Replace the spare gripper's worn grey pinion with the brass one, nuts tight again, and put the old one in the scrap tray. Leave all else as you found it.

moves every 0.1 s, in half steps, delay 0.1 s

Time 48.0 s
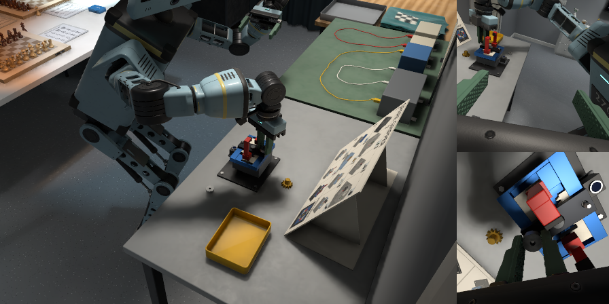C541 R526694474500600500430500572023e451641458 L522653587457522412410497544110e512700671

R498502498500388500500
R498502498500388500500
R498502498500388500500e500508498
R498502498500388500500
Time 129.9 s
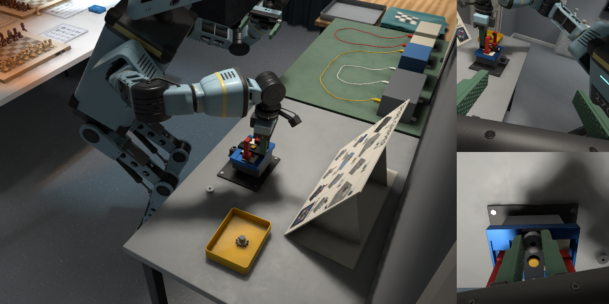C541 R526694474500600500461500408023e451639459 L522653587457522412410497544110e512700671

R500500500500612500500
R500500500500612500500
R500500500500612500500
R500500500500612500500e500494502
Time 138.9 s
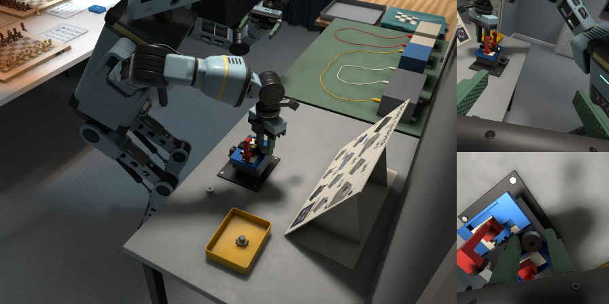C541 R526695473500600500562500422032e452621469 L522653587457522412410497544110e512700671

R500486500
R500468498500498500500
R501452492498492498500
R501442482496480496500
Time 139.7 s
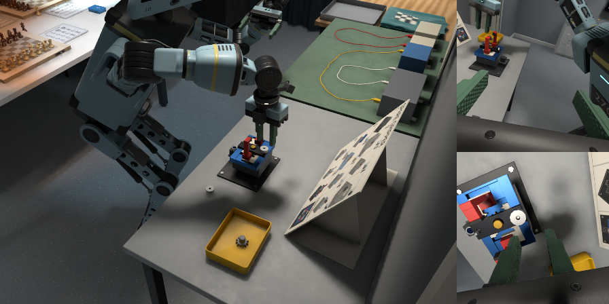C541 R526681466507600495583491446032e445619468 L522653588457521412410497544110e512700671

R457516449474404496500
R449524458476402502508
R444530470477402508500
R439534480481402513500
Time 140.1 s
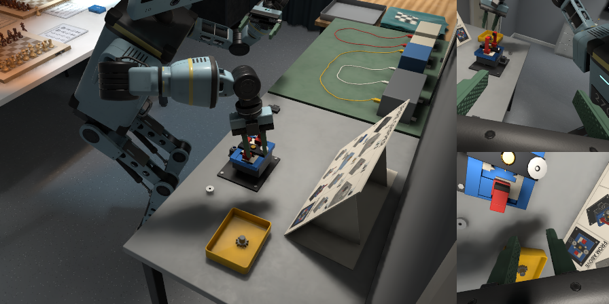C541 R518683454518597486597484516040e431626458 L522653588457522412410497544110e512700671

R435536487485402519500
R434536493488402523500e454560473
R436536500496404526500
R436540504502406526500
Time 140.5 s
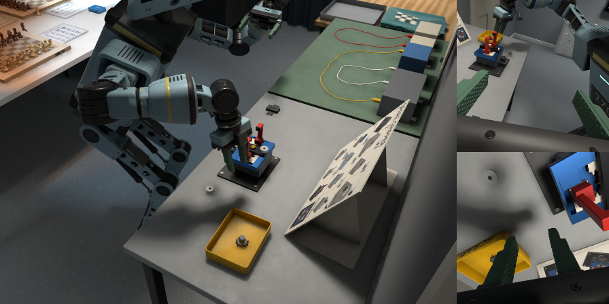C541 R504690452516598488562499578040e419638451 L522653588457522412410497544110e512700671

R429548507506408526500
R429552509508420523500
R447552508507448515500
R470546506504478506500
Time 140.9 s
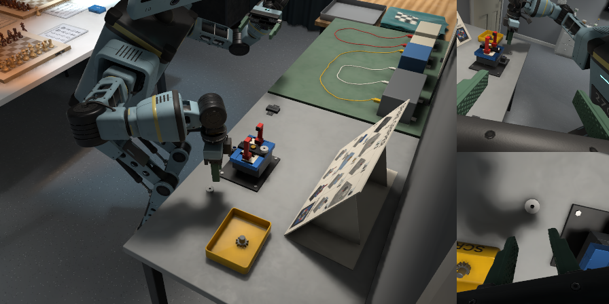C541 R490700453503600498500502600040e411652448 L522653588457522412410497544110e512700671

R488528503502494504500
hold
R500500500
hold
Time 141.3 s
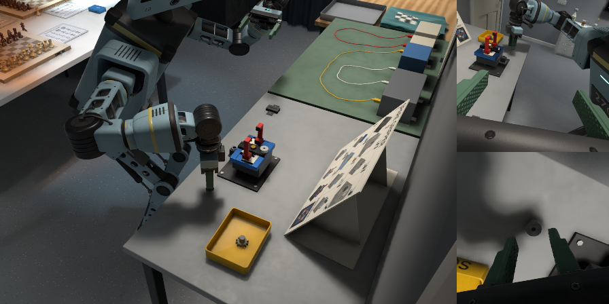C541 R486707454500600500489500599040e409658447 L522653587457522412410497544110e512700671

R500502500
R500518500
R502534502
R502540502
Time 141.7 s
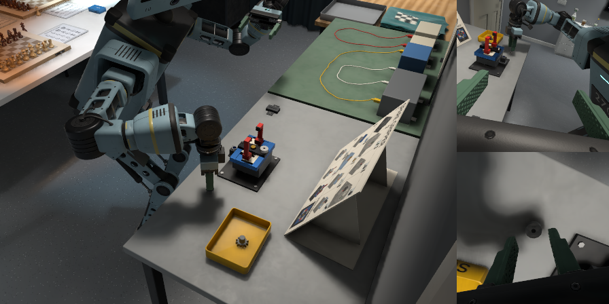C541 R486709454500600500490500599040e409658447 L522653588457522412410497544110e512700671

R502536500
R500530500
R500522500
R500512500
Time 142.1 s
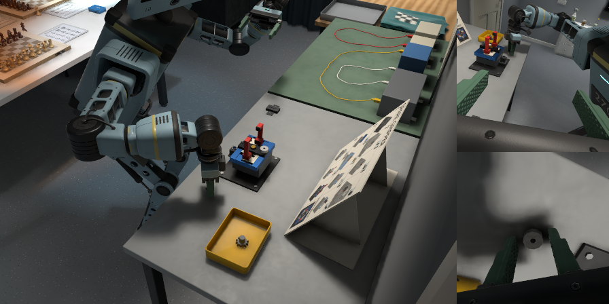C541 R486716454500600500490500599040e409660447 L522653587457522412410497544110e512700671

hold
hold
R500500500500500498477
hold
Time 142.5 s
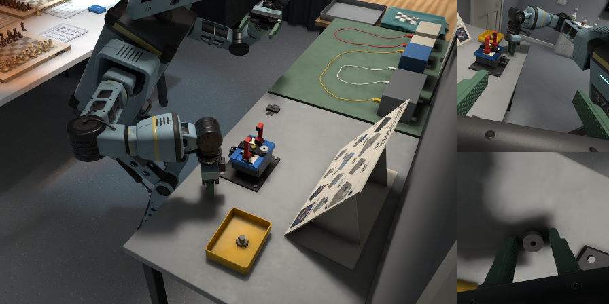C541 R486717454500600500490500599040e409660447 L522653587457522412410497544110e512700671

hold
hold
R500496500
R500482500500500502492
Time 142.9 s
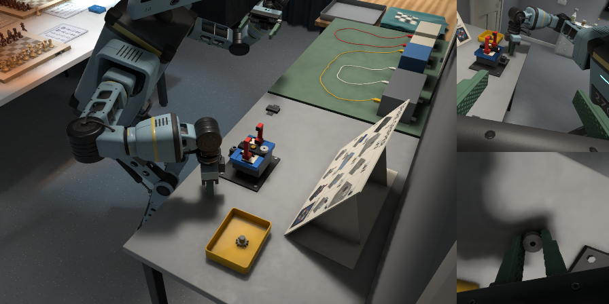C541 R486717454501600501490500599023e409661447 L522653587457522412410497544110e512700671

R502466502498494500500
R507446509496470496500
R513432515494444494500
R517432519488420493500
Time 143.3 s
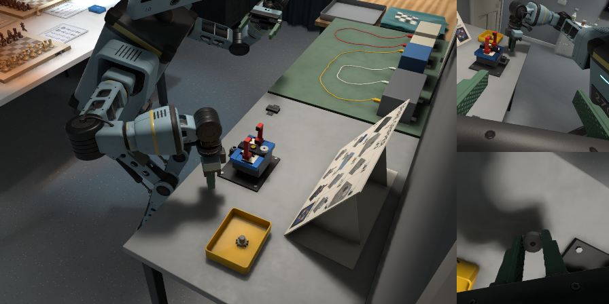C541 R487708455502600499475502597023e409659447 L522653587457522412410497544110e512700671

R519440521486402493500
R521446521484396495500e508470505
R522448524484396499500e510466505
R524450528484394503500
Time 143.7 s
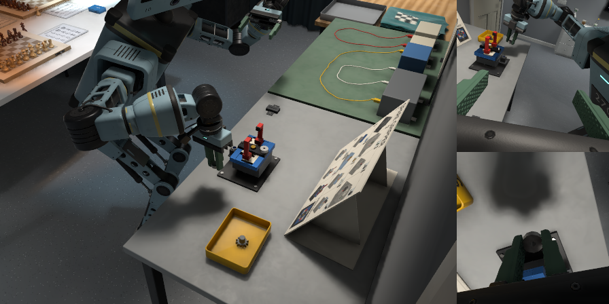C541 R491696460510599492418513556023e410652448 L522653587457522412410496544110e512700671

R526450530486394505500
R526454530487396509500
R526456532489396511500
R530458536493394514500
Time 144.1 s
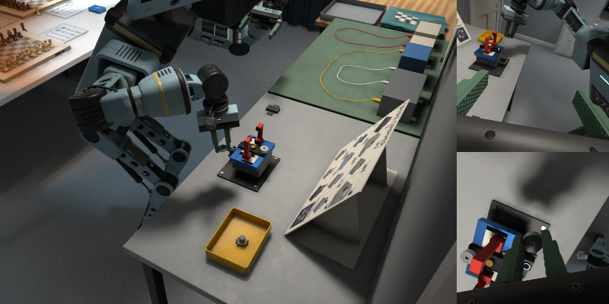C541 R496685466512599490403510479023e415641450 L522653587457522412410497544110e512700671

R531462540495394516500
R531468542499396516500
R533474542501398516500
R537488547503406514500
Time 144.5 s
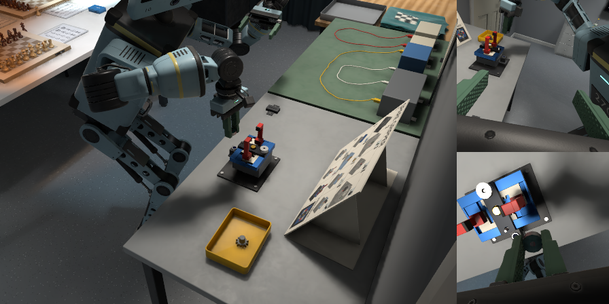C541 R503677475506600495445500416023e424629455 L522653587457522412410497544110e512700671

R539504547505422510500
R528522532506450506500
R515534515502476504500
R504526506
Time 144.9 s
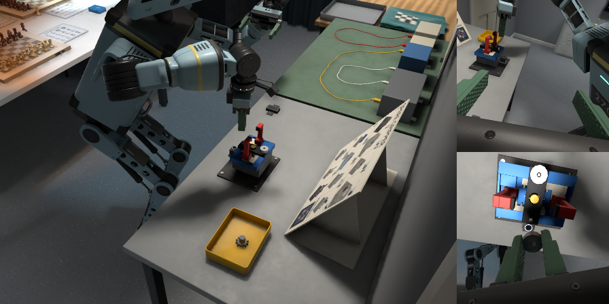C541 R509680483500600500491500400023e436625460 L522653588457522412410497544110e512700671

R500510502500498500500
hold
hold
R500522500e501514492
R502542500
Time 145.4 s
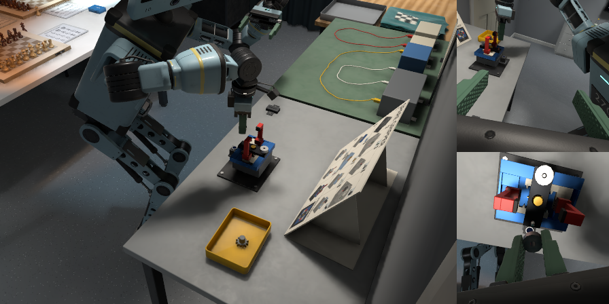C541 R510682483499600500493500400023e437626460 L522653587457522412410497544110e512700671

R502544500
R500536500
R498528500
R500520500
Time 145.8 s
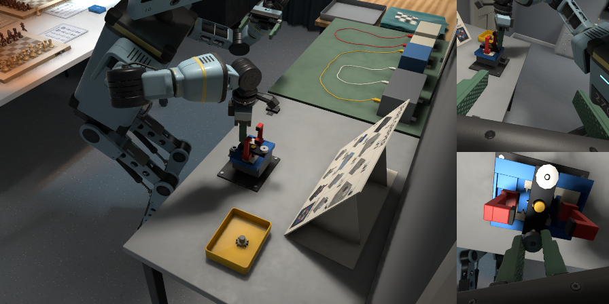C541 R510690483499600500493500400023e438629458 L522653587457522412410497544110e512700671

R502514500
R500512500
hold
hold
